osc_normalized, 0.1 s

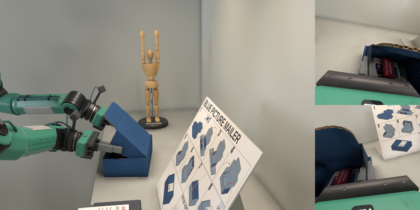R 561 34 861, 98 -5 -21, -5 -100 -2, 2. L 572 225 864, 88 -2 -48, -1 -100 3, 2. Base. Camera 686 -1003 1266, 0 97 -25, 100 -1 -3

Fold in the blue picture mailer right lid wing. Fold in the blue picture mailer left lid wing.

[0.000, 0.000, 0.000, 0.000, -0.006, 0.007, 1.00, 0.000, 0.000, 0.000, 0.000, 0.000, 0.000, 1.00, 0.000, 0.000, 0.000]
